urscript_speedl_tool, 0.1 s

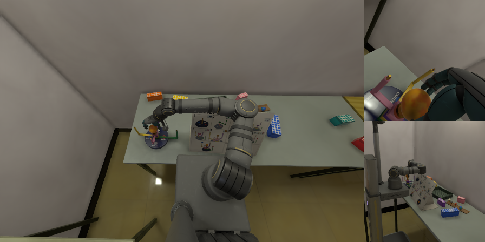R -163 607 321, 0 100 0, -100 0 9, 59, tips 13 4 105, 18 75 106, 3 75 105. Base. Camera 752, 0 86 52, 100 0 0

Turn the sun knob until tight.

speedl(in_tool([0.011, 0.002, -0.002, 0.00, 0.00, 0.04]), a=5)
rq_move(84)
set_thumb([0.000, 0.020, 0.000])
set_index([0.000, -0.015, 0.000])
set_middle([0.000, -0.024, 0.000])
set_base([0.000, 0.000, 0.00])
